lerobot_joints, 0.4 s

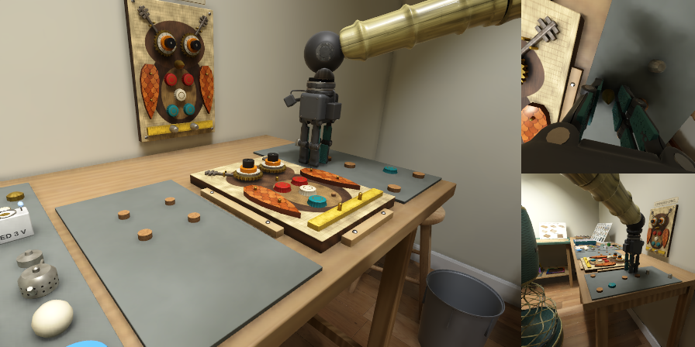R joints 133 53 40 106 -69 -72 34, 711 -363 808, 0 0 -100, 9 -100 0, 28. Torso joints 426. Camera 288 202 1008, 69 -64 -34, -67 -74 3
{"j1.pos": 132.8, "j2.pos": 53.2, "j3.pos": 40.3, "j4.pos": 106.2, "j5.pos": -69.5, "j6.pos": -71.7, "j7.pos": 33.6, "grip.pos": 25, "t1.pos": 426.2}

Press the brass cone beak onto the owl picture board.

{"j1.pos": 132.9, "j2.pos": 53.3, "j3.pos": 40.2, "j4.pos": 106.3, "j5.pos": -69.8, "j6.pos": -71.5, "j7.pos": 33.7, "grip.pos": 0, "t1.pos": 426.1}
